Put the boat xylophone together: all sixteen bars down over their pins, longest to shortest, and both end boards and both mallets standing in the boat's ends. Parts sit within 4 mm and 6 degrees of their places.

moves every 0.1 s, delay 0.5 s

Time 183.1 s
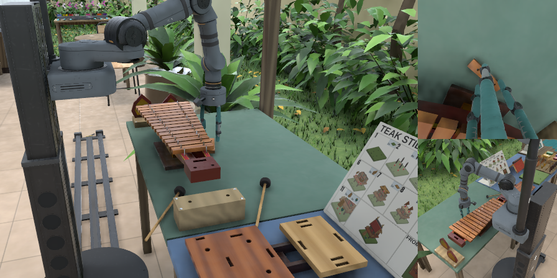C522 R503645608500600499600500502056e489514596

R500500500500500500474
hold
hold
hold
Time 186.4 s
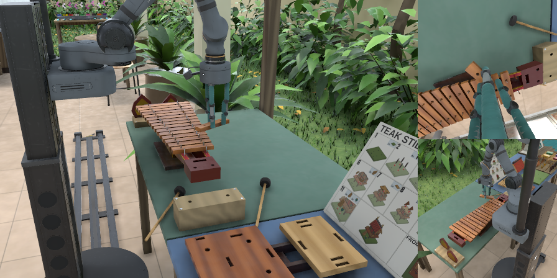C522 R504606547501600501561500421040e476479541

R495510488500505501500
R499508497
hold
hold
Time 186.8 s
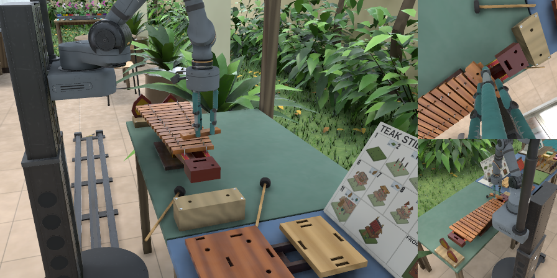C522 R494607528501600500539500408040e471478527

hold
R501505501499499500500e502504501
R502510502
R501512501
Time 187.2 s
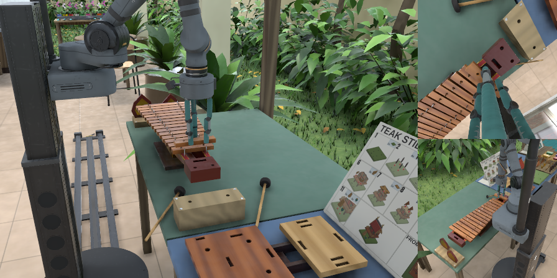C522 R492610523500600501532501405040e473480524

R500512500
R500511500
R500509500
R500506500
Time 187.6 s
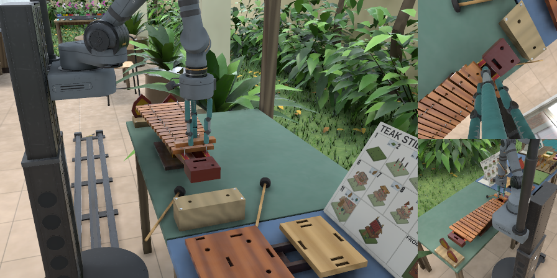C522 R492611523500600499533500405040e474482525

hold
hold
R500500500500500500510
R500500500500500500508
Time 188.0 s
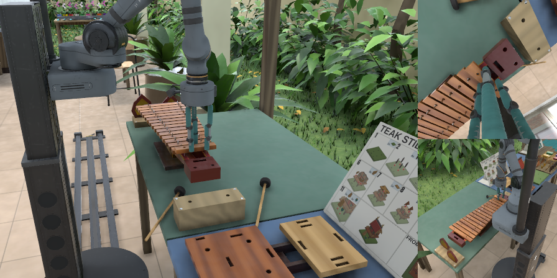C522 R492617523500600500533500406040e478485524

hold
hold
R500499500
R500494500
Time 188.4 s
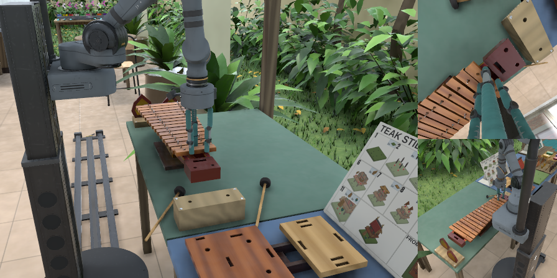C522 R492617523500600500533500406040e478486524

R499488503500500500491
R494484514
R488484528
R483489540e486489529
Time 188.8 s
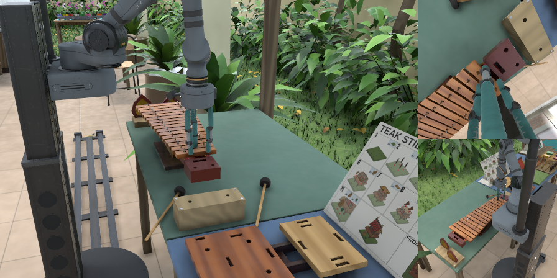C522 R492617523500600500533500406049e478486524

R480494547e484494533
R478497548e483498534
R478497549e481498534
R478498550e480499533
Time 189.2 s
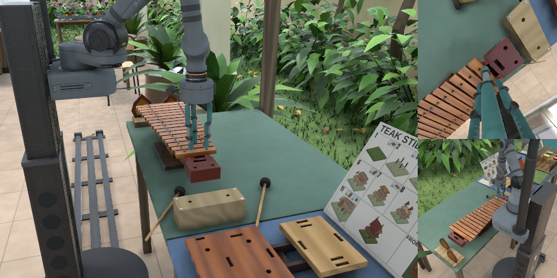C522 R490611529500600500533500405040e474480529

R478498551e478502531
R478497551e476502528
R478497551
R478497551
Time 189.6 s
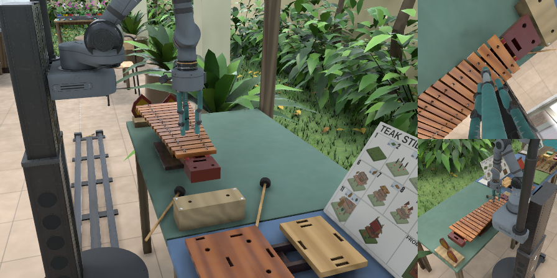C522 R480609549501600499533499406040e466478544

R479497551e484501530
R479498551e484503528
R477498550
R478499551
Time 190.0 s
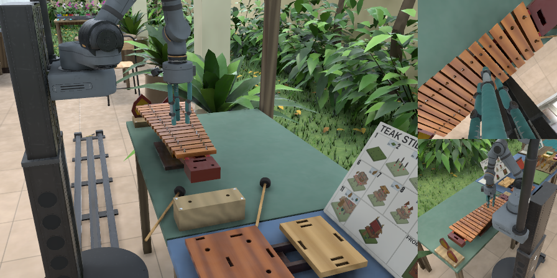C522 R472608568501600499533498406040e456478558

R479500551
R479501550
R478501550
R478502550
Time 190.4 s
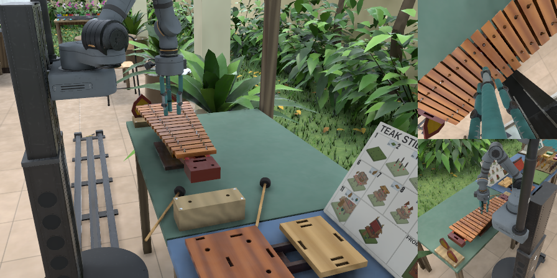C522 R461606592501600499533499406040e449479571

R479503550
R480503550
R479503549501501500500
R479503549
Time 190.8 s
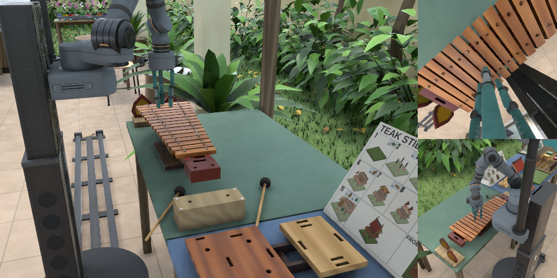C522 R452606611500600499533499405040e444481585

R479503549
R479504550
R479504550
R479503549
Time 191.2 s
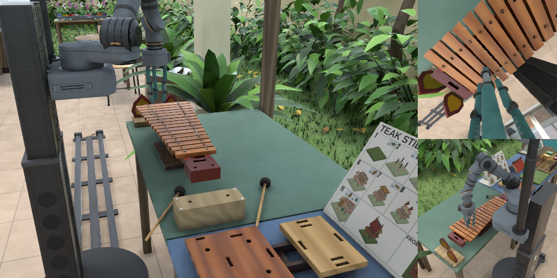C522 R442607632500600499532499405040e439486600

R479503548
R481503546
R483503541
R488502529
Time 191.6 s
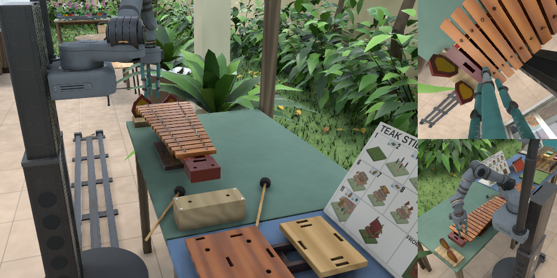C522 R431609656500600499532499405040e434493616

R493501517
R497500507
hold
R500500500
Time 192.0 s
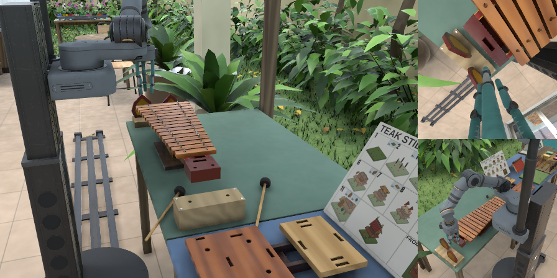C522 R422610676500600498532499405040e428501630

hold
hold
R497503499
R495507498501499500500
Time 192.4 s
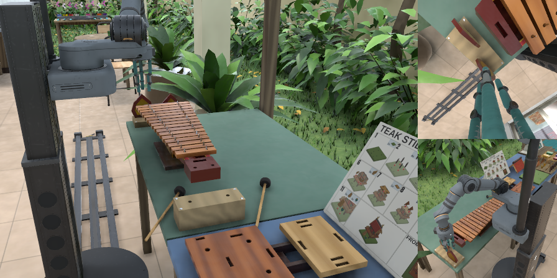C522 R420611680500600499532499405040e427502633

R494515499
R496521499
R498524500
R499523500
R500519500
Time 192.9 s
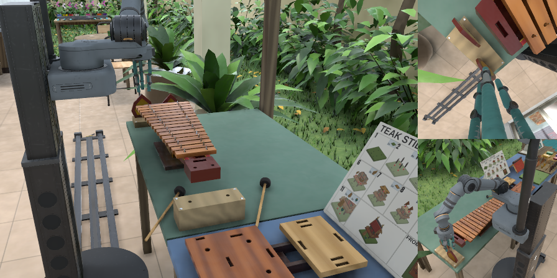C522 R419612680500600500532500405040e426503633

R500513500
R500506500
hold
hold
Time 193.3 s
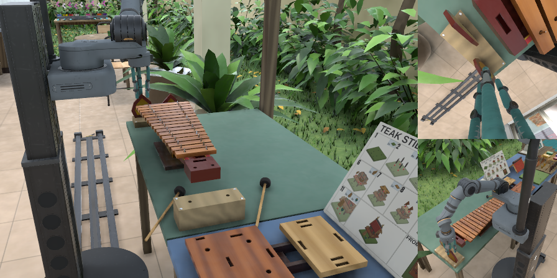C522 R418622680500600500533500406040e425509636

R500500500500500500468
hold
hold
hold
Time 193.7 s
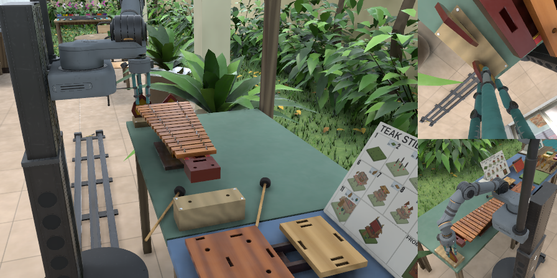C522 R418625680500600500533500406040e425512636

hold
hold
hold
hold
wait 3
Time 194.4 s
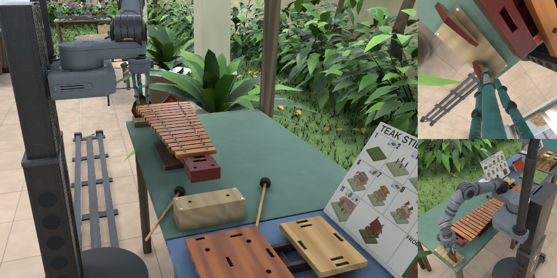C522 R418625680500600500533500406027e425512636

hold
hold
hold
R500495500
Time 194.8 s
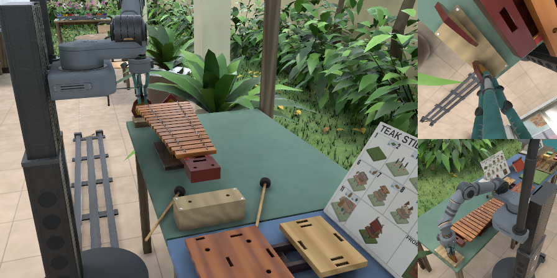C522 R418625680500600500533500406017e425512636

R500490500
R500487500
R500486500
R500482500
R501476499
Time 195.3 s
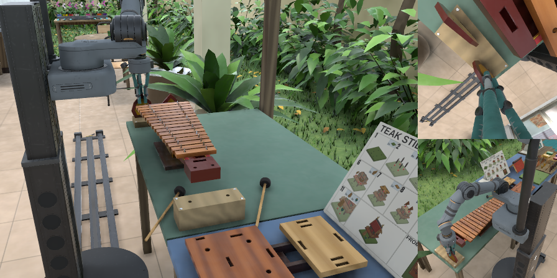C522 R418625680500600500533500405016e425511636

R503466497
R508459493
R520463484
R531472474
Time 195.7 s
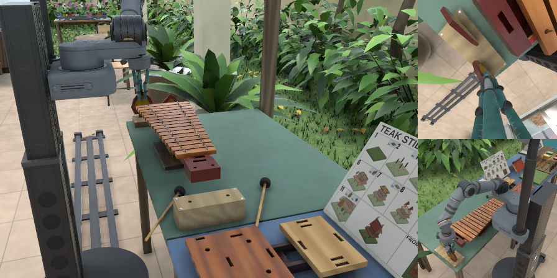C522 R418618680500600501533501405016e425506634

R538479468
R539483467
R535487469
R531491473
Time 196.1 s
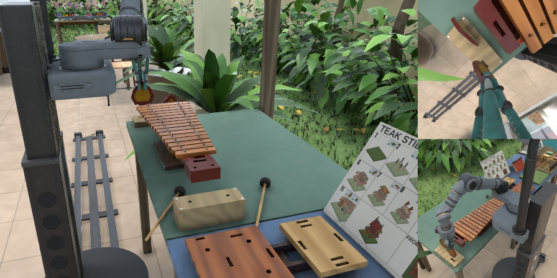C522 R421604678500600501533501406016e428495627

R521500483
R510508492
R503507498
hold
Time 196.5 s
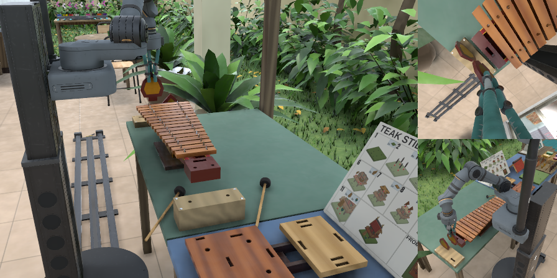C522 R437595664500600501533501406016e438487614

R500500500
hold
hold
R498501500
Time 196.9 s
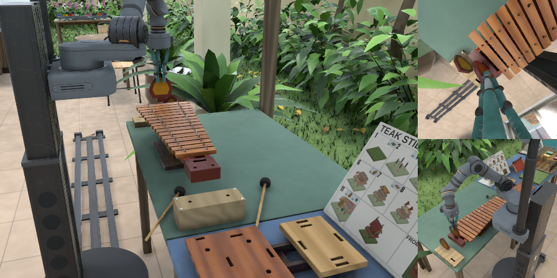C522 R445596658500600500533500405016e441486611

R497503500500501500500e499505499
R498505500
R499505500501500500500
R500506500
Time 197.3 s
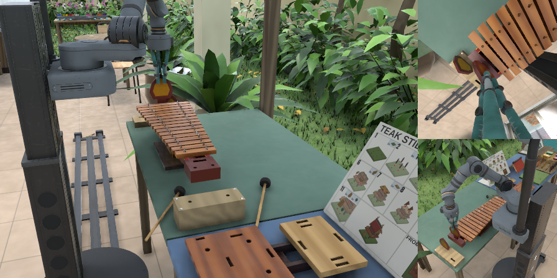C522 R445596658500600500533500406016e441486611

R500505500
R500505500
R500506500
R500506500
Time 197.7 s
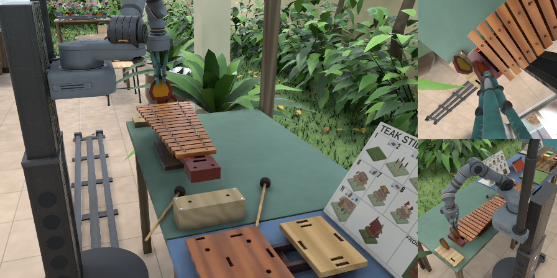C522 R444598658500600501532501405016e441488611

R500505500
R500505500
R500505500
R500505500
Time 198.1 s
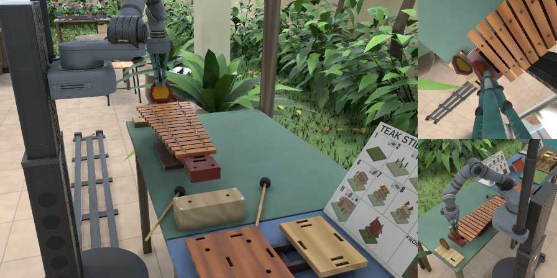C522 R444600658500600501532501405016e441489612

hold
R500500500
hold
hold
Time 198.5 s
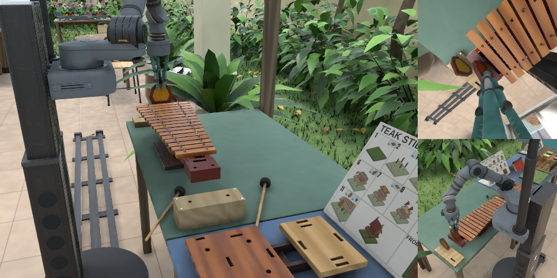C522 R444603658500600501532501405016e441491613

hold
hold
hold
R500500500500500500517
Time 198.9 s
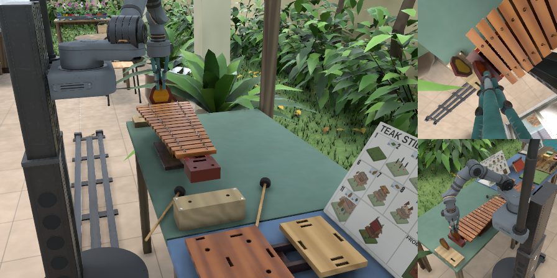C522 R444603658500600501532501405016e441491613

hold
hold
hold
hold
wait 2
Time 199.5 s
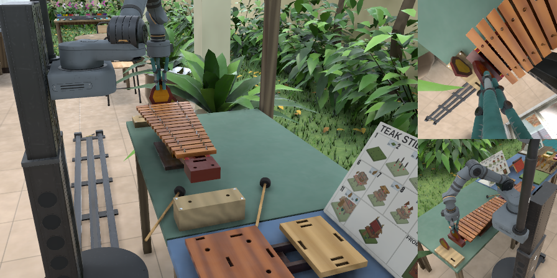C522 R444603658500600501532501405026e441491613

R500496500
R500491500
R500481500
R500470500500500500506
R504467508
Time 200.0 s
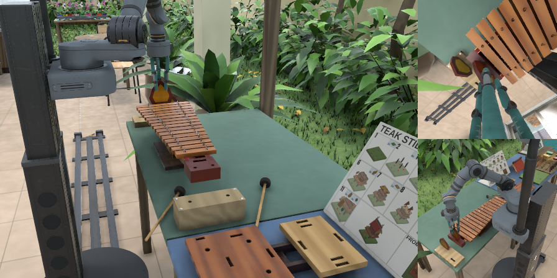C522 R444603658500600501532501405033e441491613

R509470520
R513488531
R516510537499500500500
R515528535
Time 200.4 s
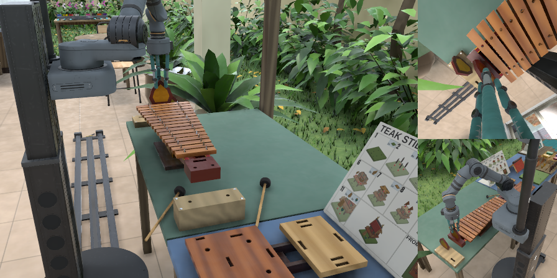C522 R444595658500600501532501405034e441486610

R513537529
R510539522
R508537517
R505529512
